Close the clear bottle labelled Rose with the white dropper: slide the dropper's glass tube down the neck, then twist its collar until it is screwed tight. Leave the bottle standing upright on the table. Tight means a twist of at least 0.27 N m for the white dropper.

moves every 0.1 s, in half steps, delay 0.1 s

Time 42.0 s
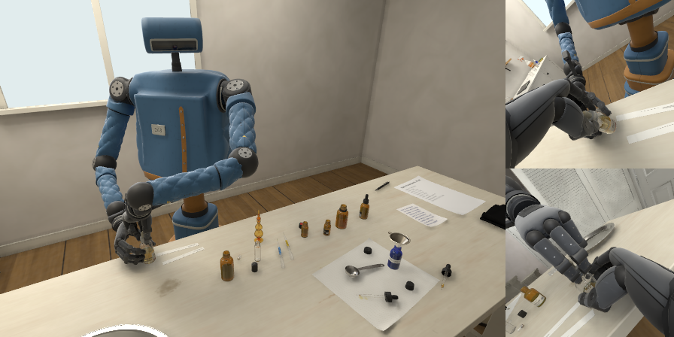C525 R415654423591530472471499404031t518522624i526569625m506570624r486567621e340623524 L415643423501600500568499427016t517470623i525436625m506438624r487459560e493588442

L499498504i499513496
Lt503481494r500499498e500494497
hold
L500498503500502500500i499512496
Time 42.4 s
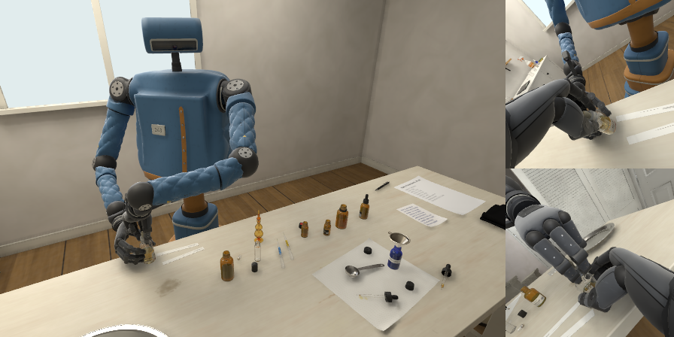C525 R414654423591530472471499404031t518522624i526569624m506570624r486567621e340623524 L415643423500600500568499427016t516470624i525437625m506439624r486457557e493587441

L500498503500514500500r500500499
L500498503500526500500
L500498503500532500500
L500498503500532500500
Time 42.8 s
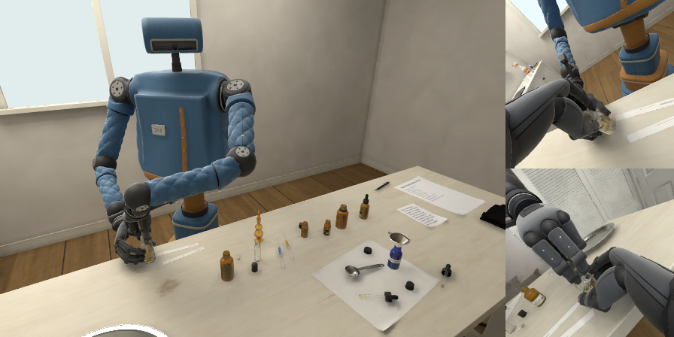C525 R415654423591530472471499404031t518522624i526569624m506570624r486567621e340623524 L415643423500600500558499419016t517470624i525437625m506440624r486457556e489586440

L500498503500532500500t502478492i499513496m500507497
L502498504500532500500t501475491i499515495m500507497
L502496504500534500500t501473489i499516494m500508496
L502496504500534500500
